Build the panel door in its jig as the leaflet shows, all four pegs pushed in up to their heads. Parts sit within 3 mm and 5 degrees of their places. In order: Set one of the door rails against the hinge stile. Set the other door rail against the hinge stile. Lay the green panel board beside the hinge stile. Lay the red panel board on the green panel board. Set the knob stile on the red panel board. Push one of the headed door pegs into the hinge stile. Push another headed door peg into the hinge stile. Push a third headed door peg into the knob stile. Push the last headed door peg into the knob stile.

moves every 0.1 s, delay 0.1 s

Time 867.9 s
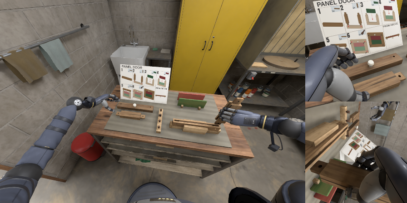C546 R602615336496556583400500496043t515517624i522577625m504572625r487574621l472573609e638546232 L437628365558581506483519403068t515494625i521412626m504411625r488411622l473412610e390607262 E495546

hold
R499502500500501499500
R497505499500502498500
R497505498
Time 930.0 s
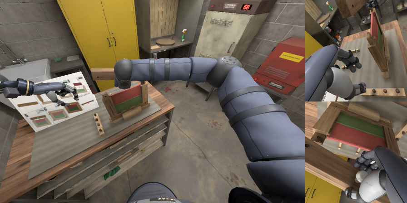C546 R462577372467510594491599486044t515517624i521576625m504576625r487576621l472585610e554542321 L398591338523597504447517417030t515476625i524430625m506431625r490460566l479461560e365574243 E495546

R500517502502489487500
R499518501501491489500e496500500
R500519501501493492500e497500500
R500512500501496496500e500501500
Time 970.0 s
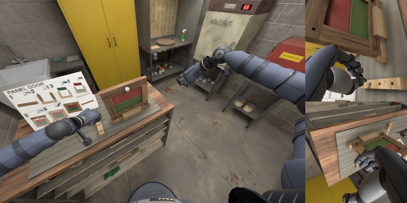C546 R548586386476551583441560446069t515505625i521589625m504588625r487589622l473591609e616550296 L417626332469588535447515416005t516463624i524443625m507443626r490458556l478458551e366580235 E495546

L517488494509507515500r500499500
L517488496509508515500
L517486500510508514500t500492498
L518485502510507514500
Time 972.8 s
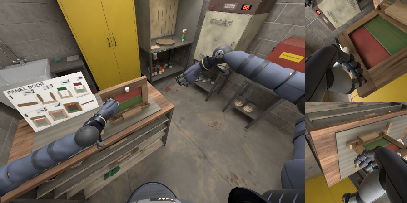C546 R548586386476551583441560446069t515505625i521589625m504588625r487589622l473591609e616550296 L440600344449517584414492449006t515464625i523444625m506443626r490457556l478458551e377597250 E495546

hold
L500500501
hold
L500500500
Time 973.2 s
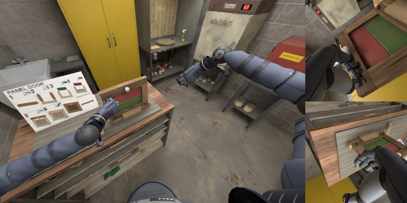C546 R548586386476551583441560446069t515505625i521589625m504588625r487589622l473591609e616550296 L440600344449517584414492449006t515464625i523444625m506443626r490457556l478458551e377596250 E495546

hold
L499500501501499501500
L498500503
L497500504501499501500
L496500506
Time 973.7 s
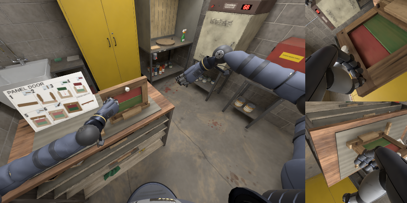C546 R548586386476551583441560446069t515505625i521589625m504588625r487589622l473591609e616550296 L439600345448516584415491448006t515464625i523444625m506443626r490457556l478458551e377597251 E495546

L496500507
L495500508
L494500508
L494500508
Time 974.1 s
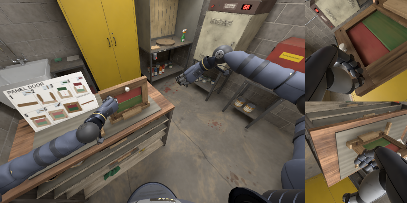C546 R548586386476551583441560446069t515505625i521589625m504588625r487589622l473591609e616550296 L437600348447515584415491448006t515464625i523444625m506443626r490457556l478458551e377596251 E495546

L494499508
L495498508
L497499505
hold
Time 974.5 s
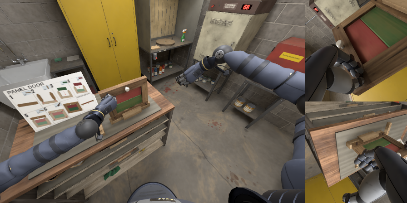C546 R548586386476551583441560446069t515505625i521589625m504588625r487589622l473591609e616550296 L435599352447515583415491448006t515464625i523444625m506443626r490457556l478458551e376595252 E495546

hold
hold
Lt500494498i500502499m500504498
Lt500498499i500501499m500502499
Lt500501500i500499500m500499500
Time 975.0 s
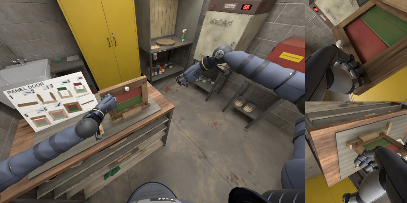C546 R548586386476551583441560446069t515505625i521589625m504588625r487589622l473591609e616550296 L435600352447515584415491448006t515464625i524444625m506443626r490457556l478458551e376595252 E495546

Lt500502500i500498500m500498500
Lt500503500i500496500m500496500
Lt500504500i500496500m500495500
Lt500510500i500489500m500488500r500502503l501502502
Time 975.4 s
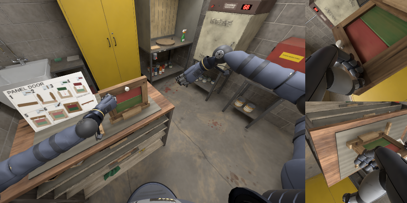C546 R548586386476551583441560446069t515505625i521589625m504588625r487589622l473591609e616550296 L435600352447515584415491448011t515467625i524441625m506441625r490457556l478458551e376595252 E495546

Lm500488500r500501503l501503503
Li500494500m500489499r500502506l500501504
Lt500502499r500501505l500501503
Lr500500504
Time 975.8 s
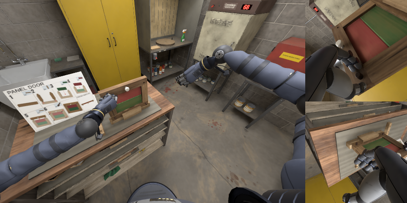C546 R548586386476551583441560446069t515505625i521589625m504588625r487589622l473591609e616550296 L435600352447515584415491448031t515476625i524431625m506428625r490459560l479461554e376595252 E495546

Lm499500501r500500502l500500502
Lr500500502
Lm500502501l501500502
Lm500503500r500500502l501500502
Lt500502500i500498500m500501500
L502500497l500500502
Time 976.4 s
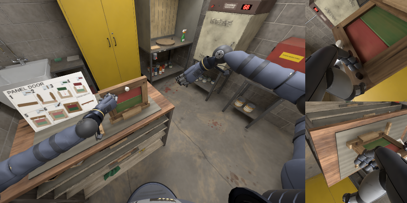C546 R548586386476551583441560446069t515505625i521589625m504588625r487589622l473591609e616550296 L435600352447515584415491448032t515476624i524431625m506427625r490459565l479461558e376595252 E495546

L504500493l500500501
L506500490m500501500
L507500488
L510501482499500499500e501502498
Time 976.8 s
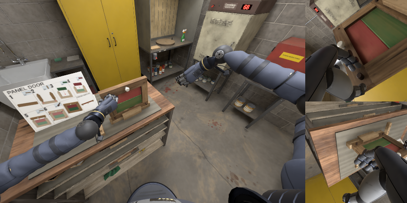C546 R548586386476551583441560446069t515505625i521589625m504588625r487589622l473591609e616550296 L437600349447515584415491448034t515478624i524429625m506428625r490459566l479461560e377596251 E495546

L510504477498498497500e501504496
L502511478495496492500
L491516483492494487500
L484519487490493485500
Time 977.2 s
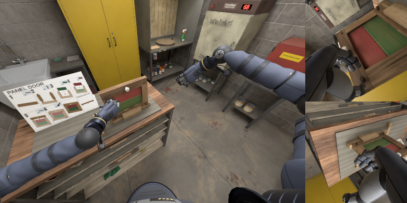C546 R548586386475551583441560446069t515505625i521589625m504588625r487589622l473591609e616550296 L438603340446524580417496445034t515478624i524429625m506428625r490459566l479461560e376597247 E495546

L482520488490492485500
L482520489491492486500
L482519490491493486500
L482519491490493485500
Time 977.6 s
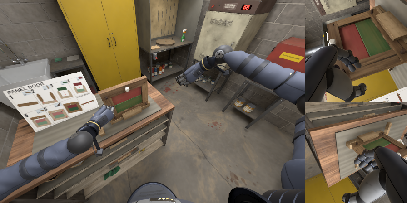C546 R548586386475551582441560446069t515505625i521589625m504588625r487589622l473591609e616550296 L432612335445545571423504437034t515478624i524429625m506428625r490459566l479461560e373594242 E495546

L482518491490493485500
L481517494490492485500
L481516498491492485500
L482515503491493486500
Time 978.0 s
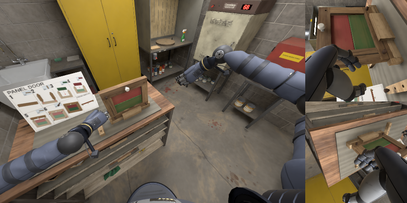C546 R548586386475551583441560446069t515505625i521589625m504588625r487589622l473591609e616550296 L423621331452569555433512426034t515478624i524429625m506429625r490459566l479461560e368585235 E495546

L482514507490493486500
L481511511490493485500
L481510515491493485500
L481509519491493486500
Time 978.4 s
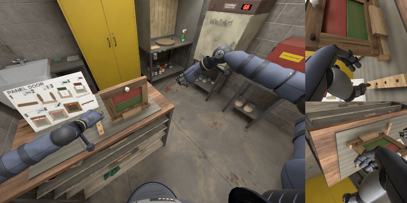C546 R548586386475551583441560446069t515505625i521589625m504588625r487589622l473591609e616550296 L415628334464585539445514418034t515478624i524429625m506429625r490459566l479461560e366581235 E495546

L481508522491493485500
L481507524491493485500
L481506525490493486500
L481506525490493485500
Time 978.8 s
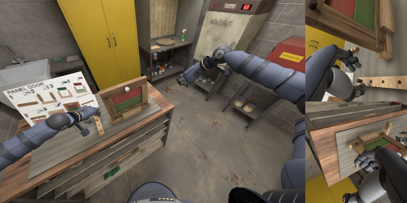C546 R548586386476551583441560446069t515505625i521589625m504588625r487589622l473591609e616550296 L407632343481595523457513411034t515478624i524429625m506429625r490459566l479461560e368583242 E495546

L481507525491492485500
L481508525491492486500
L481508525491493486500
L481508525491493485500
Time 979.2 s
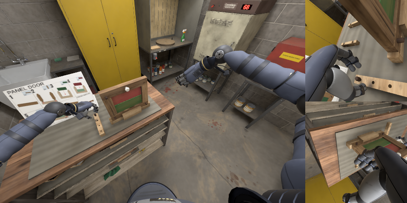C546 R548586386476551583441560446069t515505625i521589625m504588625r487589622l473591609e616550296 L400635353501600508470508405034t515478624i524429625m506429625r490459566l479461560e372587252 E495546

L482510524491493486500
L486518519493494489500
L490524513496496493500
L494517506498498497500
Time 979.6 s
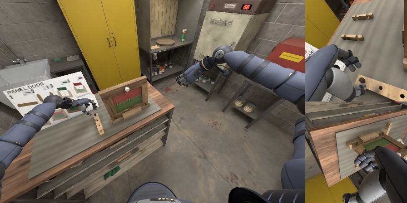C546 R548586386476551583441560446069t515505625i521589625m504588625r487589622l473591609e616550296 L394640361519598497479501402034t515478624i524429625m506429625r490459566l479461560e377590260 E495546

hold
hold
hold
L500504500t500497500i500504500m500504500
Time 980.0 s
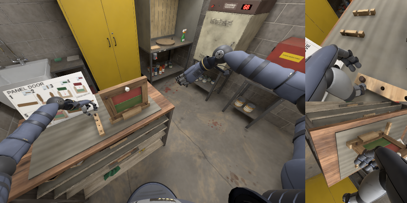C546 R548586386476551583441560446069t515505625i521589625m504588625r487589622l473591609e616550296 L393644363522597496481500402034t515478624i524429625m506429625r490459566l479461560e379592263 E495546

L500509500t500496500m500505500
L500511500i500505500m501505500
L500510500t500497500m501503500
L500509500t500497500i500502500m500502500
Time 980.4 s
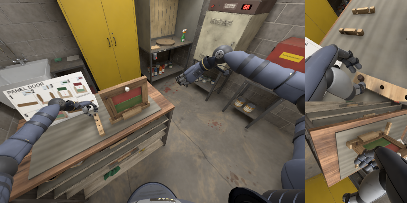C546 R548586386476551582441560446069t515505625i521589625m504588625r487589622l473591609e616550296 L393648363522598496481500402025t515474624i524434625m506434625r490459566l479461560e380593263 E495546

L500508500
L500505500t500498500i500502500m500502500r500500499
L500502500i500501500m500501500r500501500
Lt500498500i500502500m500502500
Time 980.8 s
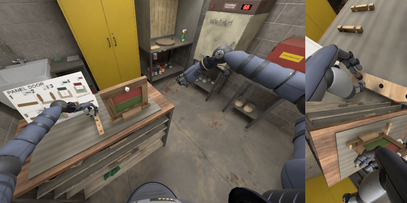C546 R548586386476551583441560446069t515505625i521589625m504588625r487589622l473591609e616550296 L393651363522598496481500402021t516472624i524435625m506435625r490459566l479461560e381594264 E495546

Lt499500500i500499500m500499500
Lt499498500i500504500m500504500
Lt500497500i500505500m500505500
Lt500496500
Lt500497500i500505500m500505500
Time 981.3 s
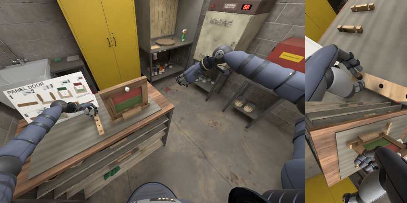C546 R548586386476551583441560446069t515505625i521589625m504588625r487589622l473591609e616550296 L393651363522598496481500402014t515469624i524440625m506440625r490460566l479461560e381594264 E495546

Lt500497500i500505500m500505500
Lt500497500i500505500m500505500
Lt500501501i500506500m500500499
Lt500497499i499502499m500502498
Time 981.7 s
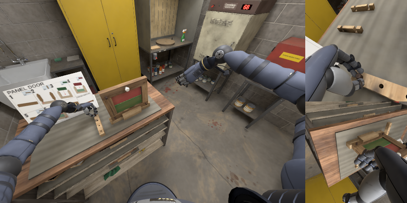C546 R548586386476551583441560446069t515505625i521589625m504588625r487589622l473591609e616550296 L393651363522598496481500402008t515467624i524444626m506444626r490460566l479461560e381594264 E495546

Lt501492497i499502498m500504497r500499498l500500498
Lt501491497r500500497l501500497
L500498499i499502499r500500497
L500488499t500494498i499503499m499505498r500500497l501499497
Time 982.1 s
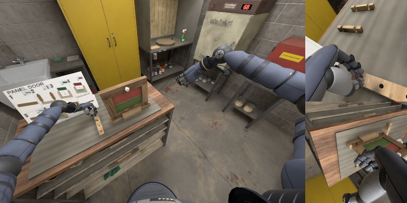C546 R548586386476551582441560446069t515505625i521589625m504588625r487589622l473591609e616550296 L393651363521598496481500402006t515466624i524445625m507443625r490460565l479461558e381594263 E495546

L501477499r500500497
L502471498r500500497l500500498
L504471494501501501500m500505499r500500497l500500498
L512475483504503506500e482485479
